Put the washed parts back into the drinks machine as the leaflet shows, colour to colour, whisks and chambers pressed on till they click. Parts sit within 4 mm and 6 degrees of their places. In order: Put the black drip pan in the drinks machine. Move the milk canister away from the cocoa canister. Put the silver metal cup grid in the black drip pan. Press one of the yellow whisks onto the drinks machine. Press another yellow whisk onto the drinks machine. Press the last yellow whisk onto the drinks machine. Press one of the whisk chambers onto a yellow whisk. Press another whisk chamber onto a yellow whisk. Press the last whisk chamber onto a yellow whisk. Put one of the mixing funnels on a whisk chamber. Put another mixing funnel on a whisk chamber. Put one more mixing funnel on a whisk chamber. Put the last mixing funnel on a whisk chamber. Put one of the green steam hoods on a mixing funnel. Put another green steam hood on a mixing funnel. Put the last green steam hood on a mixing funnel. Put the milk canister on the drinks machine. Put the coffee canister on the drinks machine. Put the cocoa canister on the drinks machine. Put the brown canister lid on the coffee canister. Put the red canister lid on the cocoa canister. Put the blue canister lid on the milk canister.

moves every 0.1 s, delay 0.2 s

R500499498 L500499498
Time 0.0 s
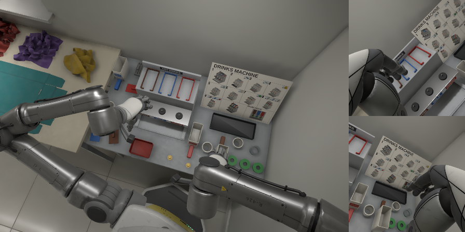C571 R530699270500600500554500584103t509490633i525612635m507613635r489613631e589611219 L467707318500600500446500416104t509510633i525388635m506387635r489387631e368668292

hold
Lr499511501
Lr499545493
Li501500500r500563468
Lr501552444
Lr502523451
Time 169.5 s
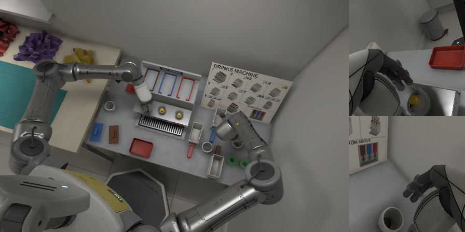C571 R586788317500600500600500501071t512507634i526595635m507595635r489544571e568676255 L462771359501600500452500588057t513486634i526413635m507413635r489455564e368708365

R505516496 L499489498t500499500i500501500m500501500e502494502
R500510499500501499500 L499479499i500501500r500501503e502487504
R499504499 L499468499
L490473499r500500501
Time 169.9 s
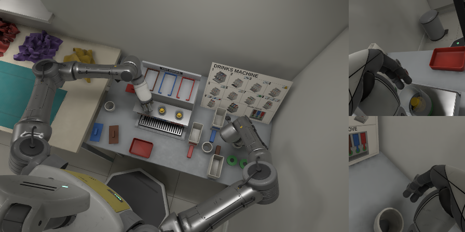C571 R590795315500600500600500496071t512507634i526595635m507595635r489544571e567682255 L462767358501600501452500588057t513486634i526413635m507413635r489456570e368705366

L475491498
L461508498
L455513498
L458512498
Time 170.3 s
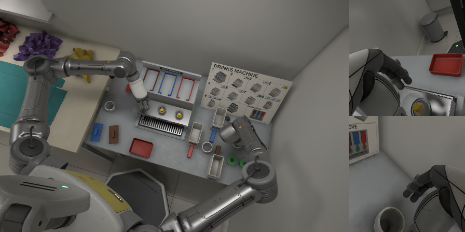C571 R590795315500600500600500496071t512507634i526595635m507595635r489544571e567682255 L454762358501600501452500588057t513486634i526413635m507413635r489456571e359701365

L464510497
L472508498
L479506498
L488503499
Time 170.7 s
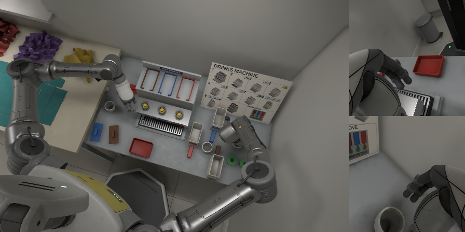C571 R590795315500600500600500496071t512507634i526595635m507595635r489544571e567682255 L438767358501600501452500588057t513486634i526413635m507413635r489456571e346700361

L494501499
hold
hold
hold
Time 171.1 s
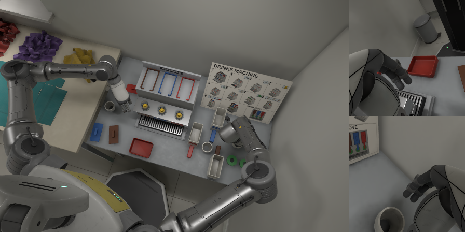C571 R590795315500600500600500496071t512507634i526595635m507595635r489544571e567682255 L435768358501600500452500588057t513486634i526413635m507413635r489456571e343699360

R500506500
R500514500
R500522500
R500524499
R500522499
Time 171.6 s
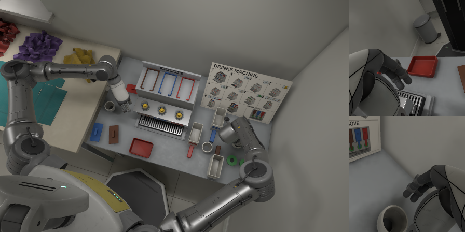C571 R590800315500600500600500496071t512507634i526595635m507595635r489544571e566686257 L435768358501600500452500588057t513486634i526413635m507413635r489456571e344699360

R499516499
R499508499
hold
R500499499
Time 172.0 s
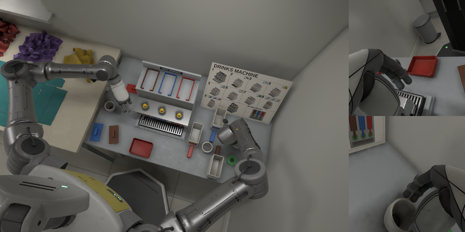C571 R590808315500600500600500496071t512507634i526595635m507595635r489544571e564692258 L435768358500600500452500588057t513486634i526413635m507413635r489456571e344699360

hold
Rt500503500i500498500m500498500
Rt501506500i500495500m500495500
hold
Rt501505500i500495500m500495500
Rt501504500i500495500m500495500
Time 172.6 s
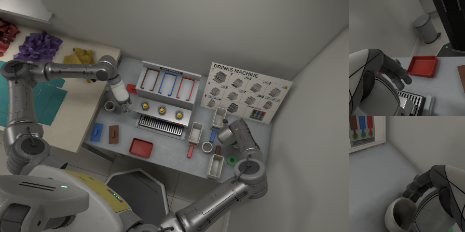C571 R590808315500600500600500496062t512512634i526591635m507591635r489544571e564692258 L435768358500600500452500588057t513486634i526413635m507413635r489456571e344699360

Rt501504500i500495500m500495500
Rt501504500i500495500m500495500
Rt500499500i500495500m500495500
Rt500502500i500499500m500499500
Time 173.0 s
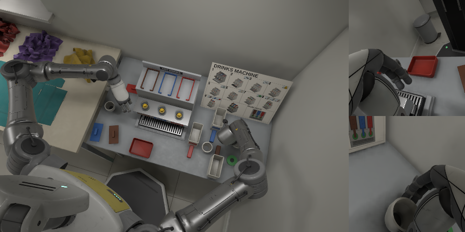C571 R590808315500600500600500496054t513515634i526585636m507585636r489544571e564692258 L435768358500600500452500588057t513486634i526413635m507413635r489456571e344699360

Rt501509499i499498499m500498499r500500499
Rt501516498i499496499m500496498r500500497
Rt501515498i499494499m500494498
R499498499t501515498i500492499m500492498r500500497
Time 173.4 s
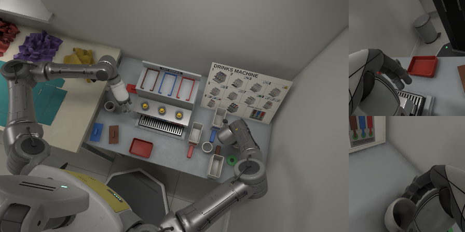C571 R590808315500600500600500496052t513516634i525585635m507585635r489544570e564692258 L435768358501600500452500588057t513486634i526413635m507413635r489456571e344699360

R499490499t501514498r500500497
R498481500t501514499r500500497
R491473502500499500500t501514499r500500497
R480470505500498500500t501515498r500501497
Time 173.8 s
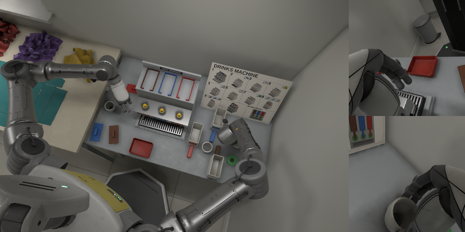C571 R590804316500600500600500496051t513517634i526584635m507584635r489544566e565689258 L435768358500600500452500588057t513486634i526413635m507413635r489456571e344699360

R468469510500497500500t501515498r500501497e496475510
R460470514500497500500t501515498r500501497
R455471516500496500500t501515498r500501498
R453473516500496501500t501515498
